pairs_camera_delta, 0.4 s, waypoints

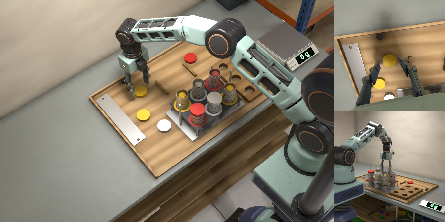R -107 -101 1554, 6 56 82, 70 -61 36, 65. Base. Camera 1286, -5 -56 -83

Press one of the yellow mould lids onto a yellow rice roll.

position x=+0 y=+2 z=+4 rotation rx=+0.2 ry=-0.3 rz=+0.2 | base forward=+0 left=+0 turn_left=+0.0
